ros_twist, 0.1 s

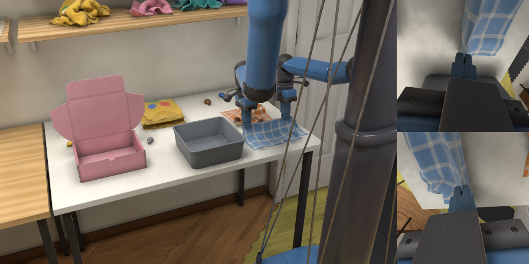R 411 -93 846, -15 0 -99, 99 0 -15, 2. L 411 87 846, -15 0 -99, -99 1 15, 3. Base. Camera -831 763 1584, 82 -31 -48, -37 -93 -3

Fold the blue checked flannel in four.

right_twist: {linear: {x: 0.057, y: -0.003, z: -0.053}, angular: {x: -0.03, y: 0.14, z: 0.00}}
right_gripper: {position: 0.006}
left_twist: {linear: {x: 0.054, y: 0.000, z: -0.053}, angular: {x: 0.02, y: 0.13, z: 0.00}}
left_gripper: {position: 0.004}
cmd_vel: {linear: {x: 0.000, y: 0.000}, angular: {z: 0.00}}
